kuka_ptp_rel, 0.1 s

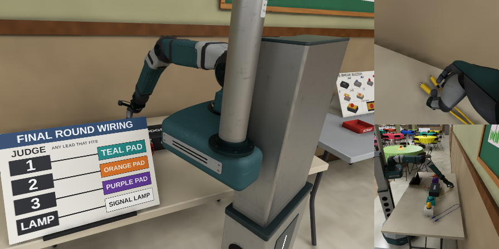R joints 9 82 59 -2 30, 787 -84 29, 18 28 -94, 84 -54 0, 11, tips 18 29 107, 17 66 108, 7 44 74. Torso joints 738. Base. Camera -287 526 583, 64 -65 -41, -70 -71 4

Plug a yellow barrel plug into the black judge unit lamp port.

PTP_REL {A1 -0.26, A2 1.84, A3 -2.22, A4 0.41, A5 0.05}
GRIP(11.2)
